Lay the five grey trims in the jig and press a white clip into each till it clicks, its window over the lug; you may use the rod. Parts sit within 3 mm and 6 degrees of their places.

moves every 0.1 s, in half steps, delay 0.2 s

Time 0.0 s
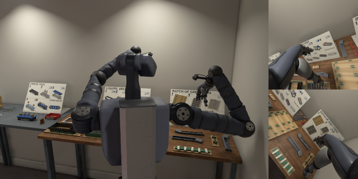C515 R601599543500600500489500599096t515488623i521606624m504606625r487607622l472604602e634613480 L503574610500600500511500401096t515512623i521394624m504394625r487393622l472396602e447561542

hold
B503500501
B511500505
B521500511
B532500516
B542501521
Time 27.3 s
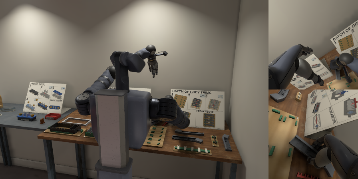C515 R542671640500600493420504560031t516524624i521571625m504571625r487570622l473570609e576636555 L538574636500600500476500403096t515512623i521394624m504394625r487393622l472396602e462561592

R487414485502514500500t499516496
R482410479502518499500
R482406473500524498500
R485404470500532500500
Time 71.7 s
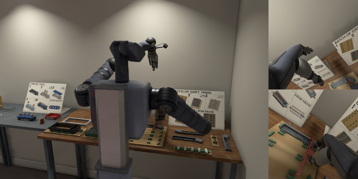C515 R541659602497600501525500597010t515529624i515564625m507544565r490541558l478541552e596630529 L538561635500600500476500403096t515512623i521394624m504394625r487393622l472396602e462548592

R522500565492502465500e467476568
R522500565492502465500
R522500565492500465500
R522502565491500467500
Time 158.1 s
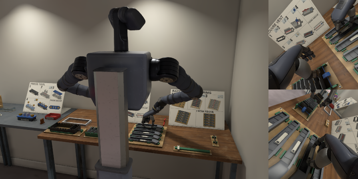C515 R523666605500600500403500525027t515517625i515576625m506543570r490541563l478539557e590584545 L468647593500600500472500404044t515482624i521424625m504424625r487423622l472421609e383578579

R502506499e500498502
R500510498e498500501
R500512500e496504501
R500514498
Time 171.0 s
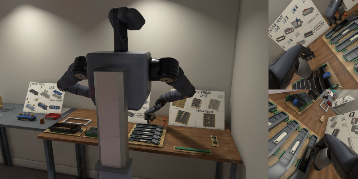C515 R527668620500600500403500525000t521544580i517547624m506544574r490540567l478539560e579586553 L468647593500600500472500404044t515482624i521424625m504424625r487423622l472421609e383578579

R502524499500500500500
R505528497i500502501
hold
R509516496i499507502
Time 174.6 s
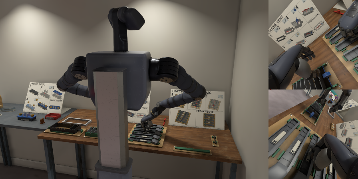C515 R518670592499600501403499525000t521544580i518543622m506544574r490540567l478539560e593584542 L467647592500600501472501404044t515482624i521424625m504424625r487423622l472421609e383578579

R509498496i498509504
R509486496
R502476499i499507502
R497474485i500499500
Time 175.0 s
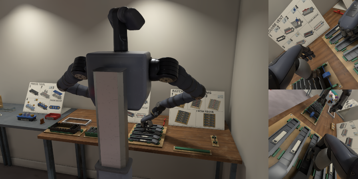C515 R519670592500600500403500525000t521544580i517548624m506544574r490540567l478539560e594583542 L468647593500600500472500404044t515482624i521424625m504424625r487423622l472421609e383578579

R489482458
R484494439i501496499
R483502434i500498499
R487510450
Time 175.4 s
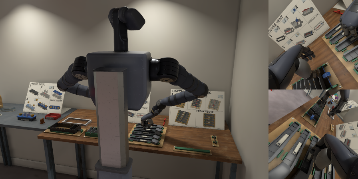C515 R519666588500600500403500525000t521544580i517550625m506544574r490540567l478539560e597580541 L468647593500600500472500404044t515482624i521424625m504424625r487423622l472421609e383578579

R493520476e499506496
R497526493
R500524502
R500522500
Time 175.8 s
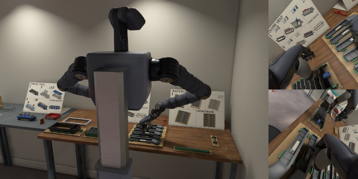C515 R516668578500600500403500525000t521544580i517548624m506544574r490540567l478539560e599582537 L468647593500600501472501404044t515482624i521424625m504424625r487423622l472421609e383578579

R504524499i499504502
R507526497i499505502
R509524496i499505502
R509516496i499507503
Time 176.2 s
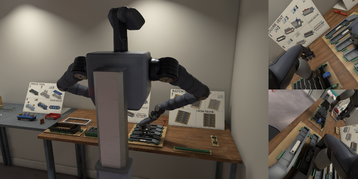C515 R515670578499600501403499525000t521544580i518543622m506544574r490540567l478539560e597583538 L467647592500600501472501404044t515482624i521424625m504424625r487423622l472421609e383578579

R511500496i499508503
R509486496i499508503
R502476499i499506502
R497474485i499502501
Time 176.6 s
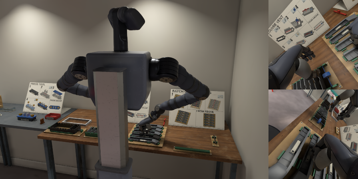C515 R515670578500600500403500525000t521544580i518545624m506544574r490540567l478539560e598583538 L468647593500600500472500404044t515482624i521424625m504424625r487423622l472421609e383578579

R489484458i499500500
R484494439i500498499
R483500434
R490510448
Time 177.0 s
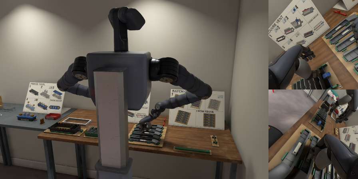C515 R515666574500600500403500525000t521544580i517549625m506544574r490540567l478539560e600582535 L468647593500600500472500404044t515482624i521424625m504424625r487423622l472421609e383578579

R494520474i500499500
R497526495i500500501
R500526502
R500522500
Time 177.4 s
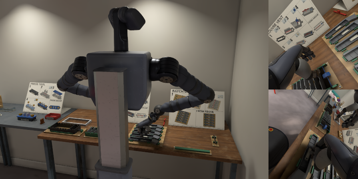C515 R513668563500600500403500525000t521544580i517548624m506544574r490540567l478539560e601585530 L468647593500600501472501404044t515482624i521424625m504424625r487423622l472421609e383578579

R503524497
R507526497i499503501
R507524496i499506502
R509516496i499507503
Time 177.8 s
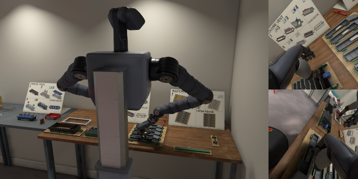C515 R511670564499600501403499525000t521544580i518543623m506544574r490540567l478539560e600587530 L468647593500600501472501404044t515482624i521424625m504424625r487423622l472421609e383578579

R510500494i498508503
R507486496i499506502
R502476499i499506502
R500476500i500501500
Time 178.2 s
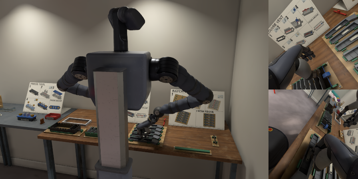C515 R512670564500600500403500525000t521544580i517546624m506544574r490540567l478539560e600586530 L468647593500600500472500404044t515482624i521424625m504424625r487423622l472421609e383578579

Ri500499500
R500496500
hold
hold
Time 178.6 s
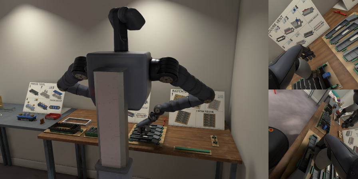C515 R512666563500600500403500525000t521544580i517549625m506544574r490540567l478539560e602585529 L468647593500600501472501404044t515482624i521424625m504424625r487423622l472421609e383578579

R502474500500502500500
R509446504500504500500e519470498
R532438512500510500500
R556446517500516500500
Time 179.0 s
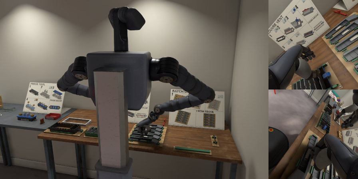C515 R513662564500600500403500526000t521544580i517548625m506544574r490540567l478539560e604582529 L468647593500600500472500404044t515482624i521424625m504424625r487423622l472421609e383578579

R576460524500522500500
R590474529500526500500
R593480532500526500500
R593480532500526500500
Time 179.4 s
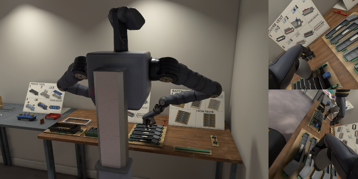C515 R526652568500600500408500539000t521544580i517548624m506544574r490540567l478539560e612572521 L468647593500600500472500404044t515482624i521424625m504424625r487423622l472421609e383578579

R591480532500528500500
R587482531500526500500
R572486525498522500500
R553488519500516500500
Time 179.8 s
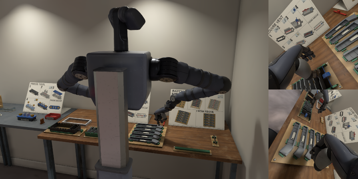C515 R546648575500600500417499556000t521544580i517548624m506544574r490540567l478539560e618564511 L468647593500600500472500404044t515482624i521424625m504424625r487423622l472421609e383578579

R528494511500508500500
R509498504
hold
hold
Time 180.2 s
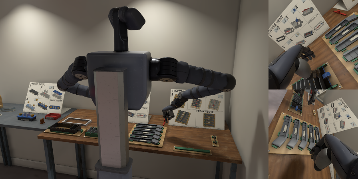C515 R555646578499600500423499564000t521544580i517548624m506544574r490540567l478539560e619562509 L468647593500600500472500404044t515482624i521424625m504424625r487423622l472421609e383578579

Ri500501500
Rt500500508i499509502m500500504
Rt498492529i499528504m499501520r500498513l500498505
Rt496468543i500542503m498528544r499509538l500500526
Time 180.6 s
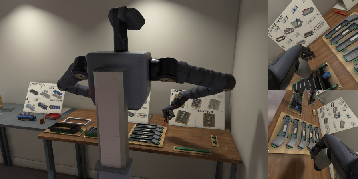C515 R555646579500600500423500564000t521544582i517550625m506544575r490540567l478539560e619562509 L468647593500600500472500404044t515482624i521424625m504424625r487423622l472421609e383578579

Rt495449534i503545498m498554545r498545553l497525546
Rt497454515i505532496m499553528r498562540l493559538
Rt498472500i502516496m500536507l494560517
Rt499489497i502506498m500517499r500524500l498541496
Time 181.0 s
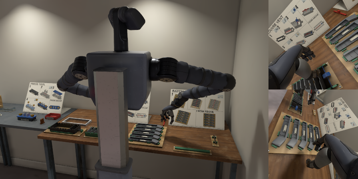C515 R555646579500600500423500564081t516499626i519599626m504590626r488578622l474562607e619562509 L468647593500600500472500404044t515482624i521424625m504424625r487423622l472421609e383578579

Rm500508499r500512498l500516494
Rl500506497
Rt500499500
hold
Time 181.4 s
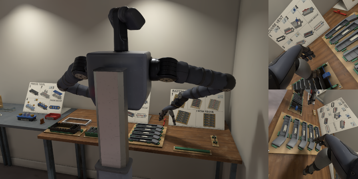C515 R555646579500600500423500564096t515488623i521605624m504606625r488604622l472602604e619562509 L468647593500600500472500404044t515482624i521424625m504424625r487423622l472421609e383578579

hold
hold
hold
hold
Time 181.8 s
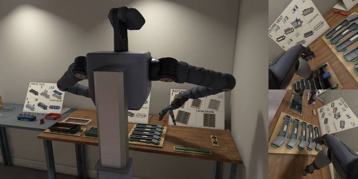C515 R555646579500600500423500564096t515487623i521605624m504606625r488607622l472604602e619562509 L468647593500600500472500404044t515482624i521424625m504424625r487423622l472421609e383578579

hold
hold
hold
hold
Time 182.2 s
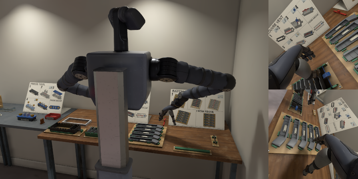C515 R555646579500600500423500564096t515488623i521605624m504606625r488607622l472604602e619562509 L468647593500600500472500404044t515482624i521424625m504424625r487423622l472421609e383578579

hold
hold
hold
hold
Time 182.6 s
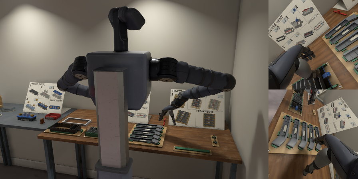C515 R555646579500600500423500564096t515488623i521605624m504606625r488607622l472604602e619562509 L468647593500600500472500404044t515482624i521424625m504424625r487423622l472421609e383578579

done
